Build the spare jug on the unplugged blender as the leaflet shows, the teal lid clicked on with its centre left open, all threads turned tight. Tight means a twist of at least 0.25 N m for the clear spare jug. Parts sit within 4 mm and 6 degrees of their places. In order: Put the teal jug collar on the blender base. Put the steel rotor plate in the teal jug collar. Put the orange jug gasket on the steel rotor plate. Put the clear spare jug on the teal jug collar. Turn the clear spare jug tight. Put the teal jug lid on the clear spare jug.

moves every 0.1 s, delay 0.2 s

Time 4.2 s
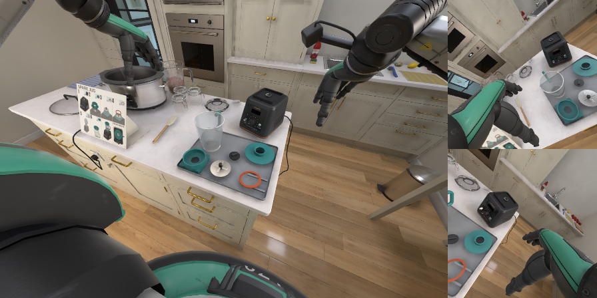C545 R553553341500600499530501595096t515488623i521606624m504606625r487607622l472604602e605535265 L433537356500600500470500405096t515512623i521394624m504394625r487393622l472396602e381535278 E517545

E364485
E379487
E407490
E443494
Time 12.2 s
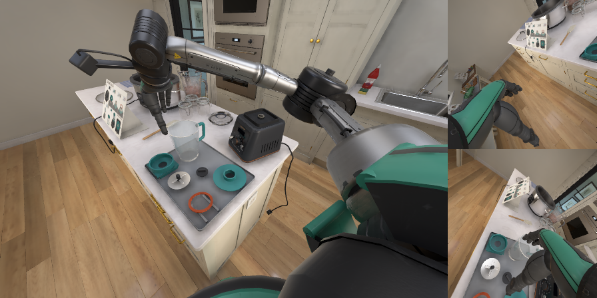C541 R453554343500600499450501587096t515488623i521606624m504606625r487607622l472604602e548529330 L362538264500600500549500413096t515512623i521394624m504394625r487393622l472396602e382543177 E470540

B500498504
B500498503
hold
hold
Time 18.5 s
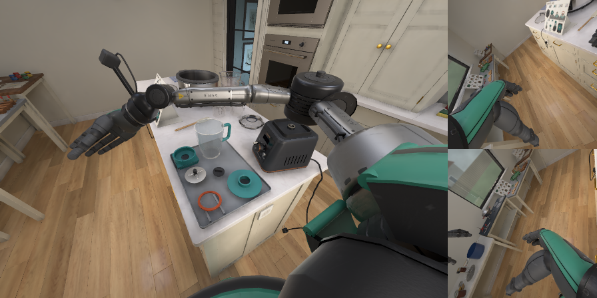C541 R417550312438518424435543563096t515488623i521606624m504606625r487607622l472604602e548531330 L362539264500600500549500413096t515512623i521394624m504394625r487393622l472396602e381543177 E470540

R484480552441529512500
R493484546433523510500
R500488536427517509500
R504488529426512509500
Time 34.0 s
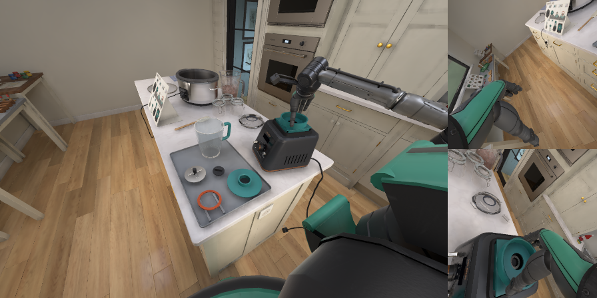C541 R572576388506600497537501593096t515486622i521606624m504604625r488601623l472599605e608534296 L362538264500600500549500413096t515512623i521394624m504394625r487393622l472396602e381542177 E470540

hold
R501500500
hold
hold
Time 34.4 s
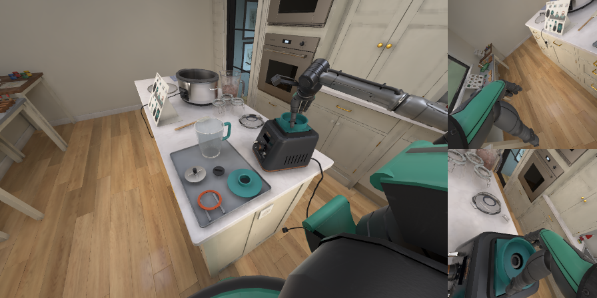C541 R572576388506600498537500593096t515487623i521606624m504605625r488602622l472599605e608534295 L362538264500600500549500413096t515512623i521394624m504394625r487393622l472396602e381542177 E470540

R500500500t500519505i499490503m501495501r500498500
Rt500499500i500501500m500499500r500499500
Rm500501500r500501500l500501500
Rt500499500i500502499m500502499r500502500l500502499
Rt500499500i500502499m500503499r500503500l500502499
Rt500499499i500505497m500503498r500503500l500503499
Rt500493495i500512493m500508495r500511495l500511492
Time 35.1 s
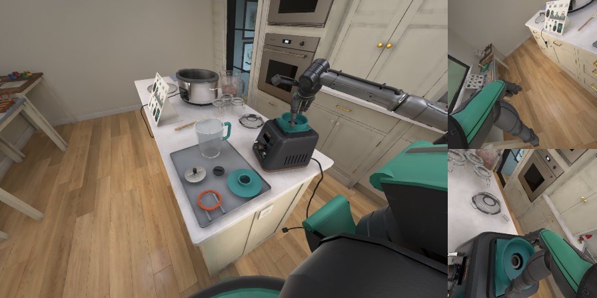C541 R572576388506600498537500593096t515483621i521607624m504608625r487604622l472601604e608534295 L362538264500600500549500413096t515512623i521394624m504394625r487393622l472396602e381542177 E470540

Rt500493495i500513492m500507496r500511495
Rt500496497i500510493l500510493
Ri500504497r500503498
Rt500501500i500498500
Rt501501500i500497501
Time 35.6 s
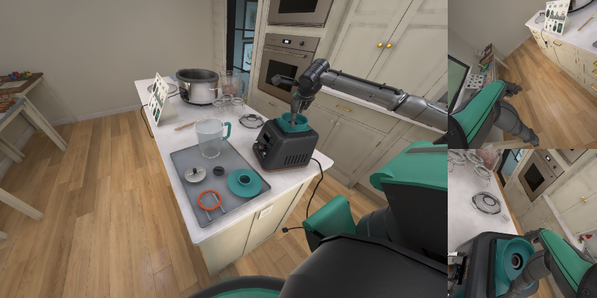C541 R572576388506600497537500593096t515477618i521618618m504615620r487615617l472610598e608534295 L362538264500600500549500413096t515512623i521394624m504394625r487393622l472396602e381542177 E470540

R500495500i500497501
R500488500t500501500
R500482500
R500480500t499500500
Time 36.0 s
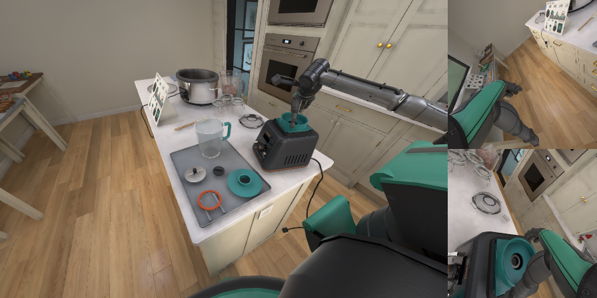C541 R572575388506600497537500593096t516478618i521615619m504615620r487616616l472612597e608534295 L362538264500600500549500413096t515512623i521394624m504394625r487393622l472396602e381542177 E470540

R500483500
R500489500
R500494500
hold
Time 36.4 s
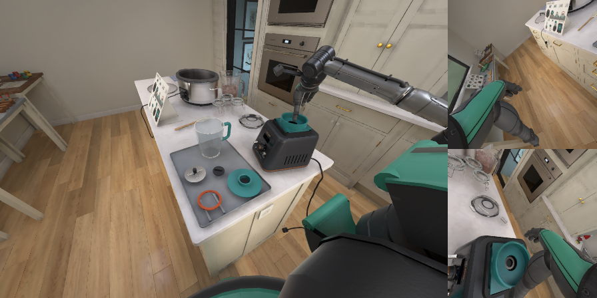C541 R572567388506600498537500593096t515479618i521615619m504615620r487616616l472612597e608533296 L362538264500600500549500413096t515512623i521394624m504394625r487393622l472396602e381542177 E470540

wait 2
Ri500500501
Rt500502501i501498502m500499500r500491502l500499500
Rt500505503i502494504m501496502r500461501l501479509
Rt500509505i502492504m502493504r501434479l504444503
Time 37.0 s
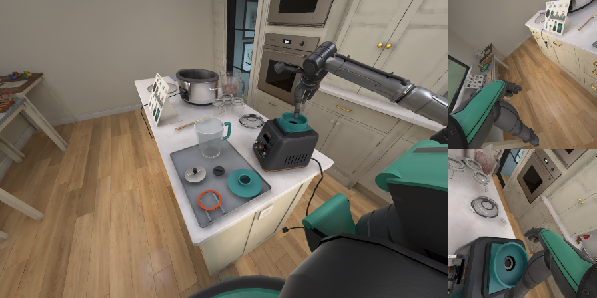C541 R572566388506600497537500593096t515479618i521615619m504615620r487615616l472612597e608533296 L362538264500600500549500413096t515512623i521394624m504394625r487393622l472396602e381542177 E470540

Rt500508504i502493503m502493504r502439453l507432474
Rt500505502i501496502m501495503r504467452l506454453
Rr502492472
Rr500499491
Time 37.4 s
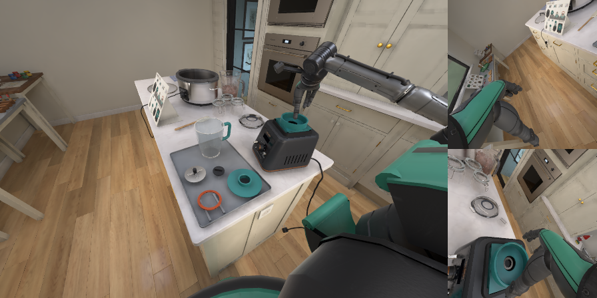C541 R572567388506600497537500593096t515487623i523607624m506608624r490543584l477544588e608533296 L362538264500600500549500413096t515512623i521394624m504394625r487393622l472396602e381542177 E470540

hold
Rr500500498l500500499
R497497498t500511502i500495501m500494500
R491493494500499500500t500517502i500489501m500489500
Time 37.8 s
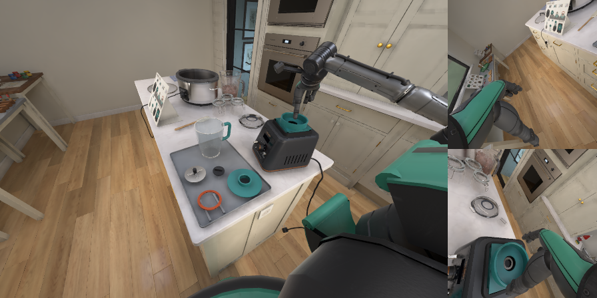C541 R572567388506600497537500593096t515488623i524606624m506607625r490540567l479539560e608533296 L362538264500600500549500413096t515512623i521394624m504394625r487393622l472396602e381542177 E470540

R479492488500496500500t500516501i500488501m500488500
R466495480500494500500t500511500i500489500m500488500
R456499474500493501500t500511500i500489500m500488500
R453501471499493501500t500513500i500489500m500488500
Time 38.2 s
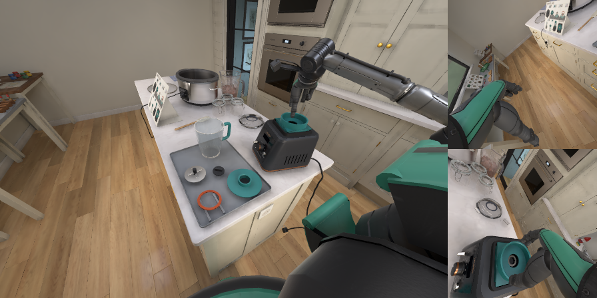C541 R564564383506600498532500595072t515506625i523592626m506593625r490540566l479539560e607533296 L362538264500600500549500413096t515512623i521394624m504394625r487393622l472396602e381542177 E470540

R452501471499492501500t500514500i500489500m500488500
R452501472500492501500i500489500m500488500
R452503473500492501500t500502500i500490500m500493500
R451506475499492501500t500501500i500494500m500495500
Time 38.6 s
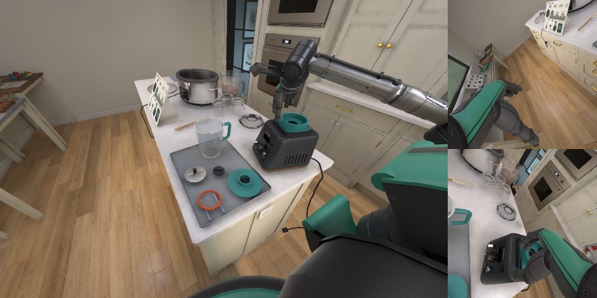C541 R544565371505600499521500598042t515521625i523578626m506577625r490540566l479539560e606532299 L362538264500600500549500413096t515512623i521394624m504394625r487393622l472396602e381542177 E470540

R450511478499492502500t500502499i500498499e484494519 Le500500499
R450516481499491502500t501513498i500495499m500494499r500500498l500500498e480494520
R451520485500491501500t500502500i500498500m500499500r500501500l500500499e478495522
R453526489500492501500t501508499i500495500m500495499r500500498l501500498e474498523
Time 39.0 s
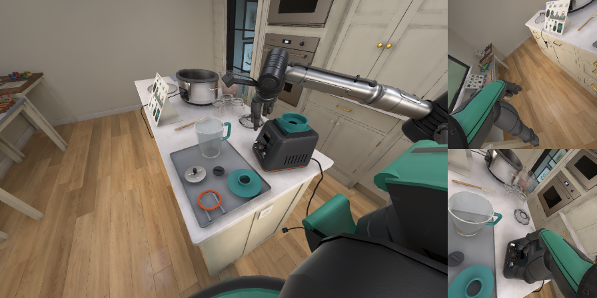C541 R523569361504600499509501600031t515525624i523571625m506572625r490540565l478539560e599530307 L362538264500600500549500413096t515512623i521394624m504394625r487393622l472396602e381542177 E470540

R453528492500492501500t499494501i500502501m500501501r500500501l501500501
R455530494500492501500
R455532495500492502500i500503500l500500501
R455533496500492502500t500497500
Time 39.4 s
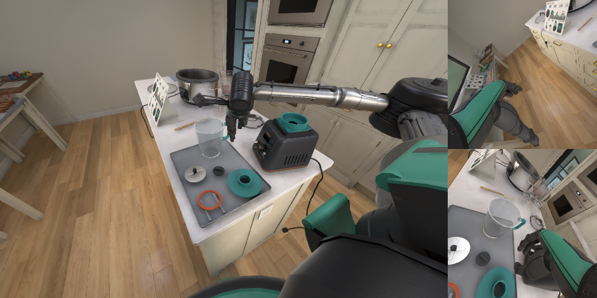C541 R503581357503600499497501600030t515525624i523570626m506570626r490540565l479539559e587530317 L362538264500600500549500413096t515512623i521394624m504394625r487393622l472396602e381542177 E470540

R456533496500492502500
R456532496501492501500e463508516
R457532497501493501500e463509513 Le499503503
R459532497501493501500e465513510
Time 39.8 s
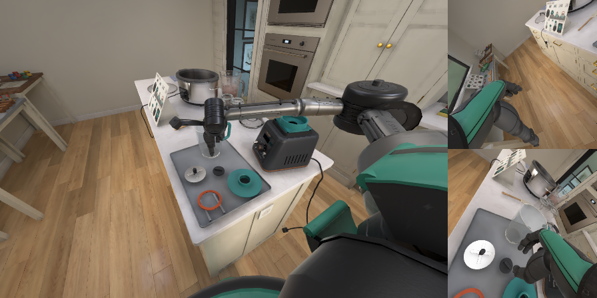C541 R483595355502600499486501599034t515522624i523571625m506571626r490540566l479539559e571533325 L362538264500600500549500413096t515512623i521394624m504394625r487393622l472396602e381541177 E470540

R467529498500494502500e472512506
R481529498e482512503
R492523500501499501500e492511501
R498515501e497508500
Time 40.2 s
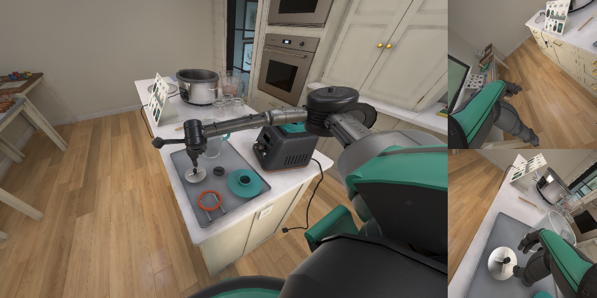C541 R470609354501600499478501597034t515522624i524571625m506571626r490540566l479539559e559539328 L362539264500600500549500413096t515512623i521394624m504394625r487393622l472396602e382543177 E470540

R500508500e499503500
R501503500
hold
hold
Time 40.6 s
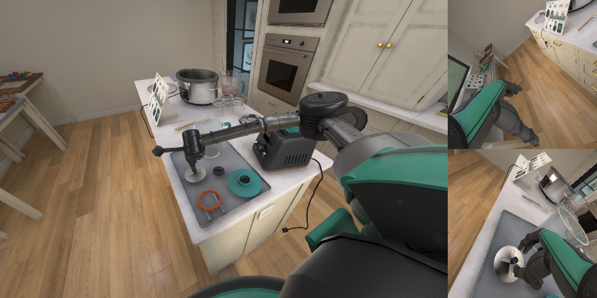C541 R469613354500600500478500597034t515522624i524571625m506571626r490540566l479539559e557541328 L362538264500600500549500413096t515512623i521394624m504394625r487393622l472396602e381543177 E470540

hold
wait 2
R501506501500499500500
R501513501
R501516500
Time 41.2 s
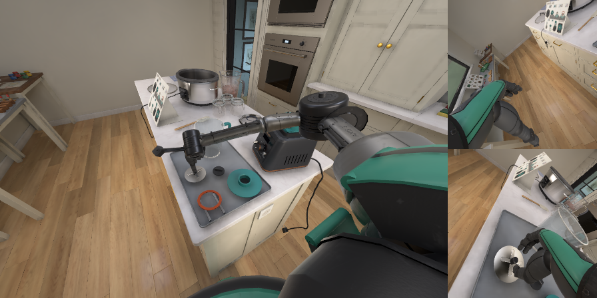C541 R469614354500600500477500597034t515522624i524571625m506571626r490540566l479539559e558541328 L362538264500600500549500413096t515512623i521394624m504394625r487393622l472396602e381543177 E470540

R501515499
R500511500
R500507500
hold
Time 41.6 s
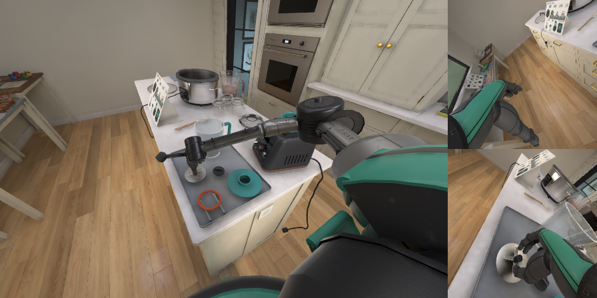C541 R469620354500600500477500597034t515522624i524571625m506571626r490540566l479539559e557544328 L362538264500600500549500413096t515512623i521394624m504394625r487393622l472396602e381543177 E470540

hold
hold
Rt500505500i500495500m500494499
hold
Rt500505500i500495500m500494500
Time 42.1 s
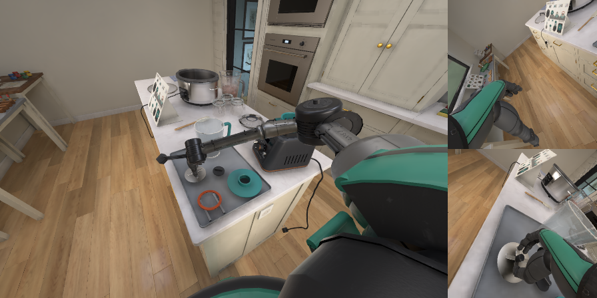C541 R469621354500600500477500597032t515523624i524570625m506570626r490540566l479539559e557544328 L362538264500600500549500413096t515512623i521394624m504394625r487393622l472396602e381543177 E470540

Rt500504500i500495500m500495500
Rt500504500i500495500m500496500
Rt500504500i500495500m500495500
Rt500504500i500495500m500495500
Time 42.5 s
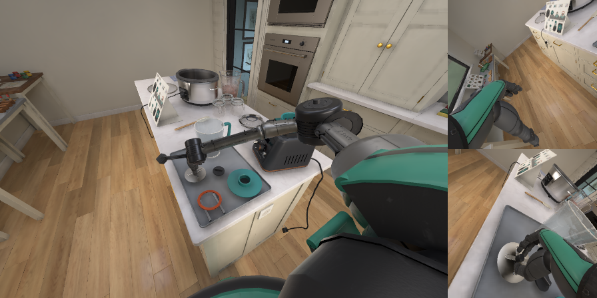C541 R469620354500600500477500597018t515529624i524563625m506562625r490540566l479539559e557544328 L362538264500600500549500413096t515512623i521394624m504394625r487393622l472396602e381543177 E470540

Rt500504500i500495500m500495500
Rt500504500i500495500m500495500
Rt500499500i500495500m501500500
Rt500505498i500498499m500498498
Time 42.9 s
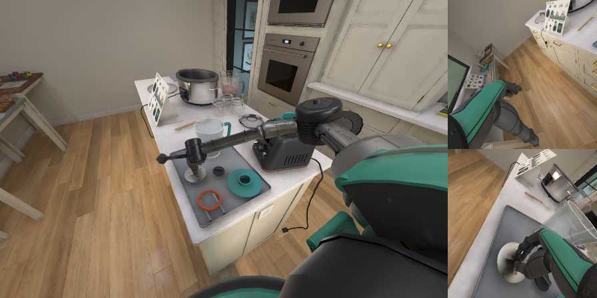C541 R469620354500600500477500597011t515532625i524558626m506558626r490540566l479539559e557544328 L362538264500600500549500413096t515512623i521394624m504394625r487393622l472396602e381543177 E470540

Rt501514496i499495498m500494497r500500498l500501498
Rt502521493i498492496m499491496r500500497l501500497
Rt502522492i498491496m499490495r500500497l501500497
Ri498489496m499489495r500500497l501500498
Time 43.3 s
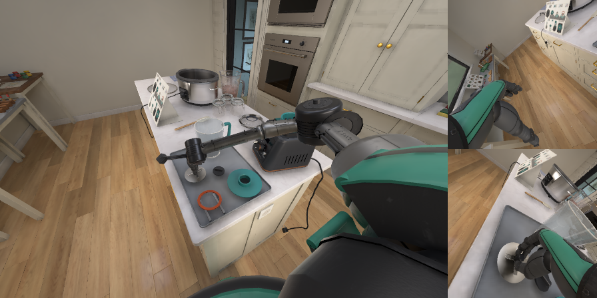C541 R469620354500600500477500597008t515534624i524557625m506557625r490540564l479539558e557544328 L362538264500600500549500413096t515512623i521394624m504394625r487393622l472396602e381543177 E470540

Rr500500497l500500498
R501494500m500489495r500500497l500500498
R501483500r500500497l500500498
R506471501e511485500
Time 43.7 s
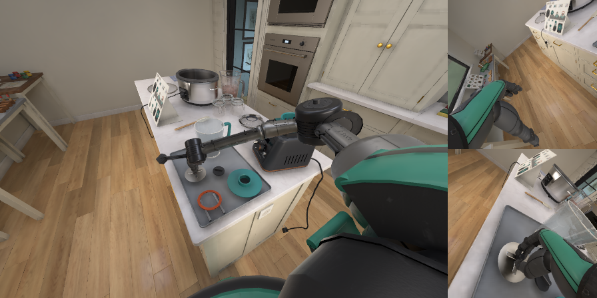C541 R470620354500600500477500597006t516535624i525556625m506557625r490540561l479539555e557544328 L362538264500600500549500413096t515512623i521394624m504394625r487393622l472396602e381543177 E470540

R517464502i497490496r500501497l500501498e521481498
R529462502500501500500
R538462503
R542462504500501500500m499488494r499501499l500501499
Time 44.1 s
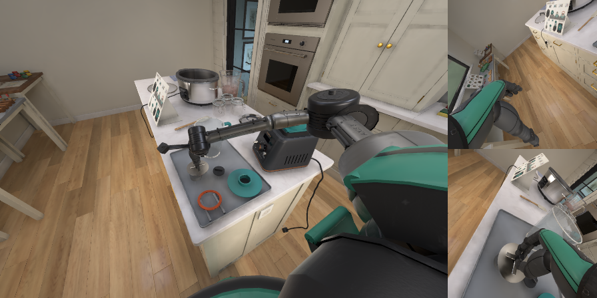C541 R476606355500600500477500597006t516535624i524555625m507557626r490541557l479540552e566537327 L362538264500600500549500413096t515512623i521394624m504394625r487393622l472396602e382542177 E470540

R544463504
R543462504499501500500
R543462503499502499500i498492497r500502499l500501499
R543463503
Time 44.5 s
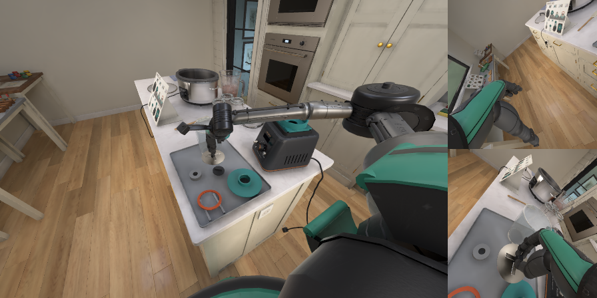C541 R494590356499600500479500598006t516535624i524555625m507557626r490541557l478541552e584533319 L362538264500600500549500413096t515512623i521394624m504394625r487393622l472396602e381542177 E470540

R544463504500501500500
R545464506500501500500
R546467509
R547471512499501499500
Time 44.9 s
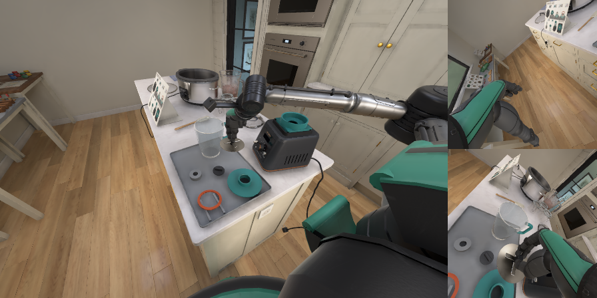C541 R512575358500600500481500598006t516535624i524555625m507557626r490543556l478542551e599532307 L362538264500600500549500413096t515512623i521394624m504394625r487393622l472396602e381542177 E470540

R548474515
R548478519500502500500
R549482522500502500500
R549486525
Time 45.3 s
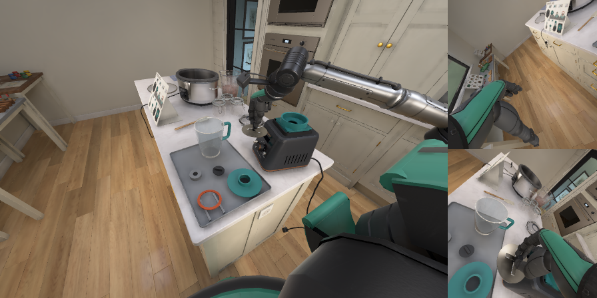C541 R533564365500600500482500598006t516535624i524555625m507557626r490543556l478542551e608533295 L362538264500600500549500413096t515512623i521394624m504394625r487393622l472396602e381542177 E470540

R548490527500501499500t500519493m499487493
R548492528
R548492528500501500500
R546493527500502500500e500503499 Le500500501
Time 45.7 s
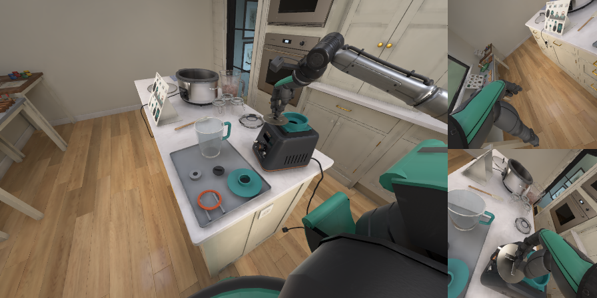C541 R553560376500600499483501599006t516535624i524554625m508557626r490543556l478542551e611534290 L362538264500600500549500413096t515512623i521394624m504394625r487393622l472396602e381542177 E470540

R543495526e499502501
R534502520e499501500
R520512512e501501497
R508517505e502502496
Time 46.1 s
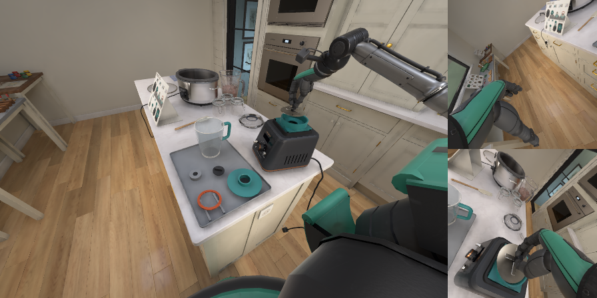C541 R571559387500600499485501599006t516535624i524554625m508557626r490543556l478542551e611534290 L362538264500600500549500413096t515512623i521394624m504394625r487393622l472396602e381542177 E470540

R502513501e502502496
R500508499e501501497
Re500501498
hold
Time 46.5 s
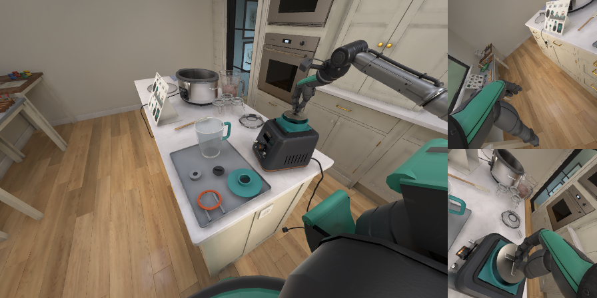C541 R574565388500600499485501599006t516535624i524554625m508557626r490543556l478542551e612535289 L362538264500600500549500413096t515512623i521394624m504394625r487393622l472396602e381542177 E470540

hold
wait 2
R498500497504500498500
R497501494508500497500
R498505494506501498500i498494497m498486492
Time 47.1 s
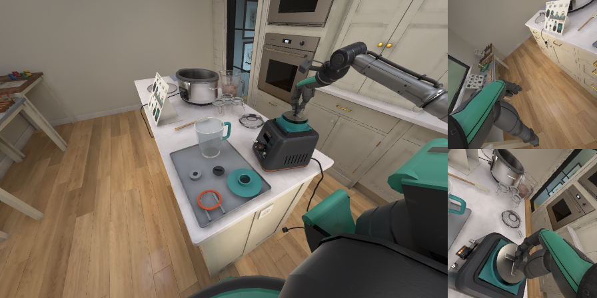C541 R573565388501600500485500599006t516535624i524554625m508557626r490543556l478542551e612535288 L362538264500600500549500413096t515512623i521394624m504394625r487393622l472396602e381542177 E470540

R500508497
R500511500501500500500
R500513501m497487493
R500511500
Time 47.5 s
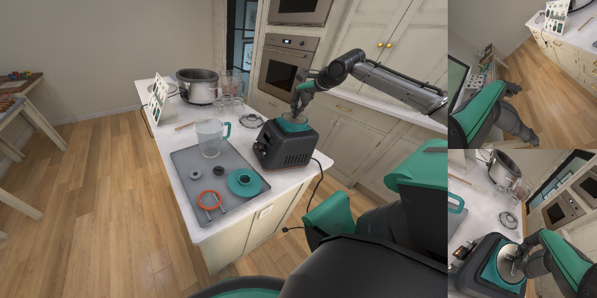C541 R573567387503600507486493599006t516535624i524554624m508557626r490543556l478542551e614536285 L362538264500600500549500413096t515512623i521394624m504394625r487393622l472396602e381542178 E470540

R500507499t501519493m498486492
hold
R500500499
hold
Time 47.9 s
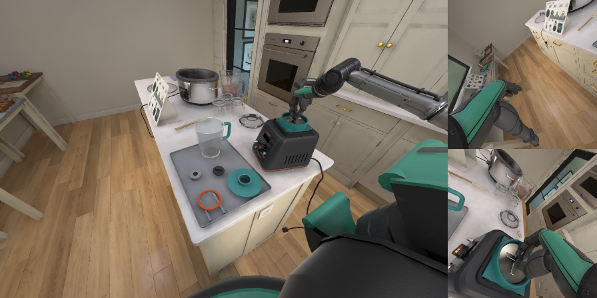C541 R573572386503600508486493599005t516535624i524555625m505557625r490543556l478542551e614536284 L362538264500600500549500413096t515512623i521394624m504394625r487393622l472396602e381542177 E470540

hold
R500500500t500514495i498495498m500490495
Rt500505499i499498500m500496499
Rt500499500i500501500m500501500
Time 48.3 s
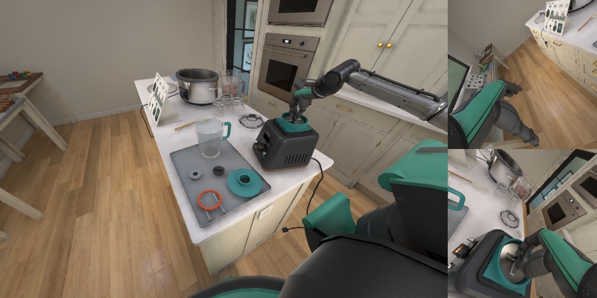C541 R573572386503600508486493599006t516535624i524555625m505557625r490543556l478542551e614536284 L362538264500600500549500413096t515512623i521394624m504394625r487393622l472396602e381542177 E470540

Rt500499500
Rt500498499i500502499m500501499
Rt500498500i500502500m500502500
Rt500494500i500507500m500506499r500499501l500499501
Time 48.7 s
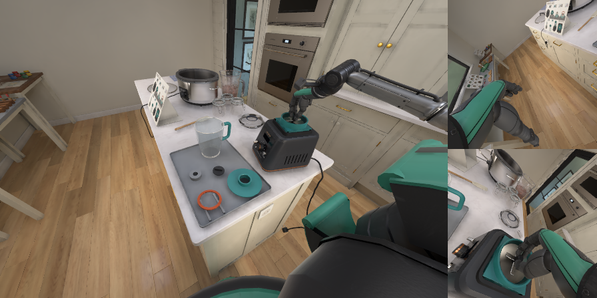C541 R573572386503600508486493599010t516533624i524557625m505559626r490543556l478542551e614536284 L362538264500600500549500413096t515512623i521394624m504394625r487393622l472396602e381542177 E470540

Rt499493500i500510500m500510499r500499502
Rm501508500r500498506l501498505
Ri500505501m501504501r500499504l501499503
R500498500t499502501i500499501m501498501r500499508l501498507
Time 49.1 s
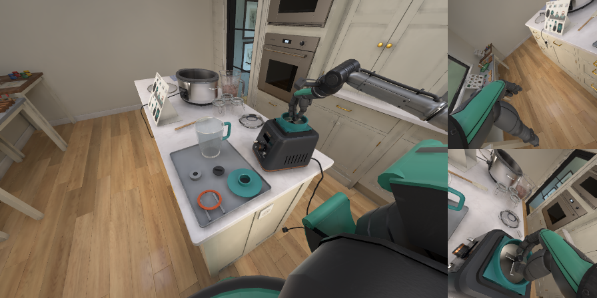C541 R573572386503600508486493599024t516527624i524565625m505567625r490542557l478541552e614536284 L362538264500600500549500413096t515512623i521394624m504394625r487393622l472396602e381542177 E470540

R499489500t500504500i499500500m500499499r500499505
R495480500t501511498i499496499m500495498r500500502l500500502
R479481502499499500500t500503500i500498500m500498500r500500501l500500501
R462488504t500507498i500495499m500495499r500500499l500501499
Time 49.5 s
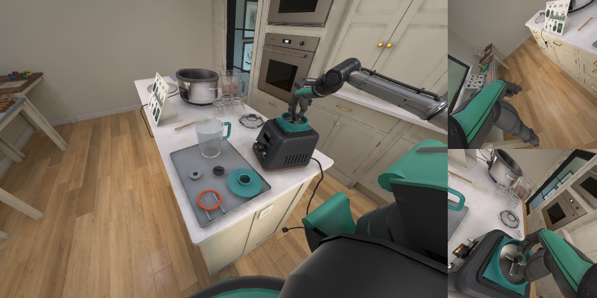C541 R572569386503600508486493599023t515529624i523567625m506567625r490540565l479539559e614536285 L362538264500600500549500413096t515512623i521394624m504394625r487393622l472396602e381542177 E470540

R450496505499498500500t499495501i501500500m500501501r500500501l501500501
R446501504
R444505499499498500500m500502501
R446508493499498501500i500501501
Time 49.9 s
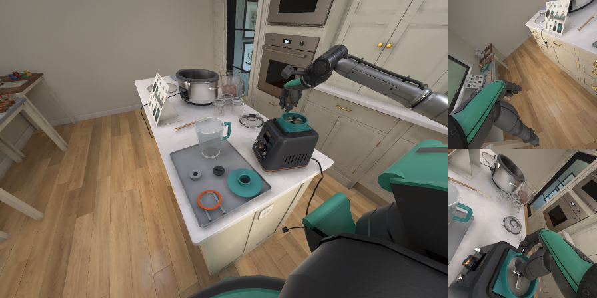C541 R556565388503600506483494598017t515532623i524563625m506564625r490541565l479539559e608533295 L362538264500600500549500413096t515512623i521394624m504394625r487393622l472396602e381542177 E470540

R450512484499498501500
R455517475499498501500
R462521466499498500500
R468523461499498500500e499500501
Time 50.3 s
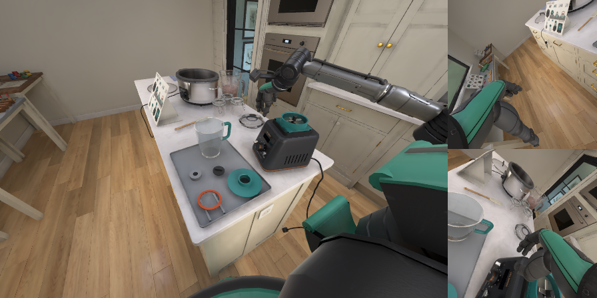C541 R534569383502600505481496598022t515529624i524565626m506565625r490541566l479539559e603532303 L362538264500600500549500413096t515512623i521394624m504394625r487393622l472396602e381542177 E470540

R472525459499498501500e500500501
R474525458499498501500e499501502
R474527457499498501500e497503505
R474525457499498501500e494502508
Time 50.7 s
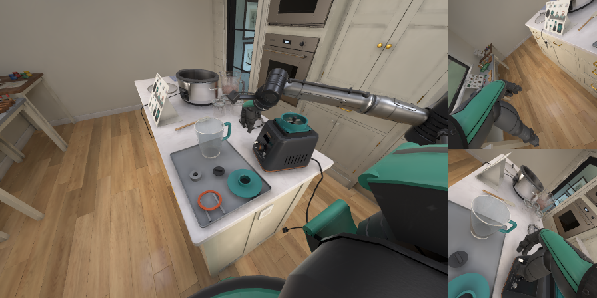C541 R520580367502600504478497598022t515528624i524565626m506565625r490541566l479539559e602534304 L362539264500600500549500413096t515512623i521394624m504394625r487393622l472396602e381543178 E470540

R474525458499498500500e490501512
R474525458499498500500
R474526457498498500500
R474526457498498500500
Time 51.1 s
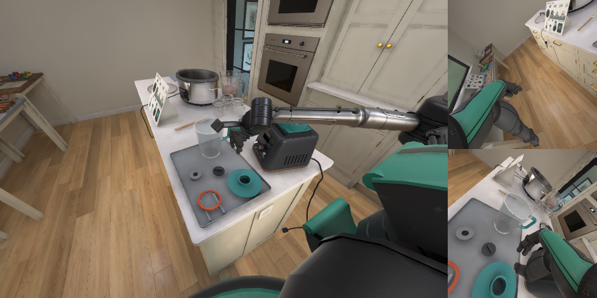C541 R509591349501600503476497597022t515528624i524565626m506565625r490541566l479539559e598534308 L362538264500600500549500413096t515512623i521394624m504394625r487393622l472396602e381543177 E470540

R474525458499498501500
R474525458499498501500
R474526458e462510525
R476525462499498500500
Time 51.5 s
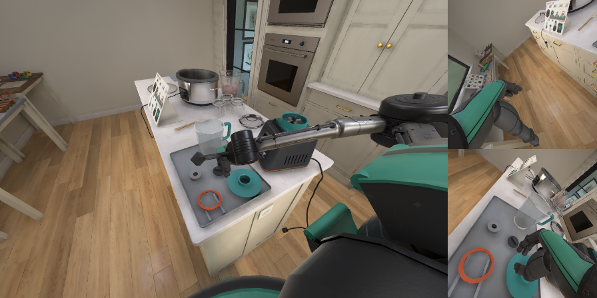C541 R498602330500600502473499596022t515528624i524565626m506565625r490541566l479539559e587538317 L362538264500600500549500413096t515512623i521394624m504394625r487393622l472396602e381543177 E470540

R483525473
R491525485499499500500
R497520494
R501512499
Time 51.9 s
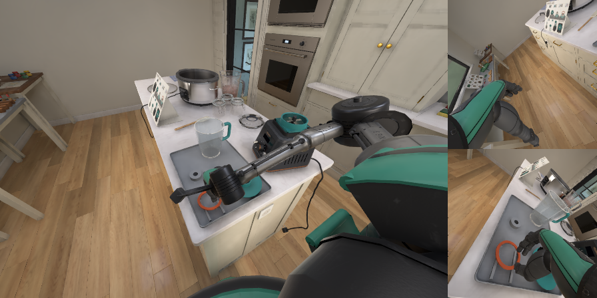C541 R490613316500600501471499596022t515528624i524565626m506565625r490541566l479539559e573544324 L362538264500600500549500413096t515512623i521394624m504394625r487393622l472396602e382543177 E470540

R501505500
hold
hold
hold
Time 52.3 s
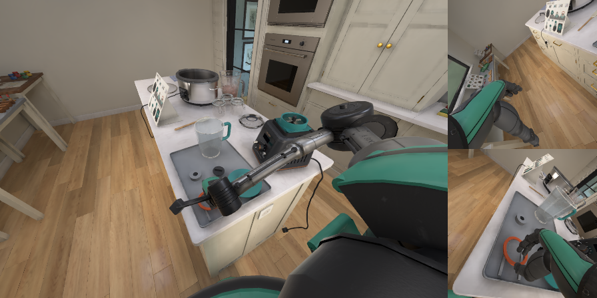C541 R489617316500600500471500596022t515528624i524565626m506565625r490541566l479539559e572545324 L362538264500600500549500413096t515512623i521394624m504394625r487393622l472396602e381543177 E470540

hold
hold
R502507499500498500500
R504515498500496500500
